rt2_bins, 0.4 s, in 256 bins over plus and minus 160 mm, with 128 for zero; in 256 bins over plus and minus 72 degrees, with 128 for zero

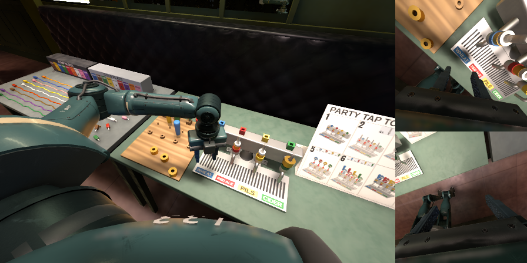R 309 -368 384, 0 0 -100, 0 -100 0, 110. L 390 189 136, 1 0 -100, 65 -76 0, 47. Base. Head 32 45. Camera 99 43 587, 60 37 -71, 52 -85 0

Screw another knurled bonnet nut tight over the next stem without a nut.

0 128 128 128 128 128 128 0 96 190 102 128 128 132 145 128 128 128 128 128
